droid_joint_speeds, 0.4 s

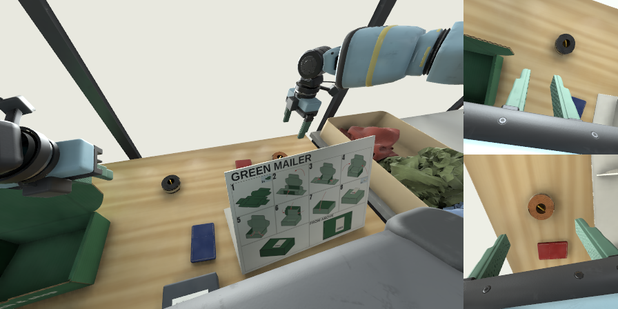R joints 148 43 -135 80 118 -74 -65, 576 -363 192, 0 0 -100, -100 1 0, 92. L joints 121 51 -75 132 80 -98 -101, 445 199 264, 44 0 -90, 0 -100 0, 30. Torso joints 418. Base. Head -15 46. Camera 186 -22 526, 67 -19 -72, -27 -96 0

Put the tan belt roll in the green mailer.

[-0.18, 0.03, 0.12, 0.02, -0.14, 0.07, 0.07, 0.16, 0.00, -0.01, 0.00, -0.01, 0.00, 0.00, 0.00, 0.73, -0.001, 0.000, 0.000, 0.000, 0.00, 0.00]
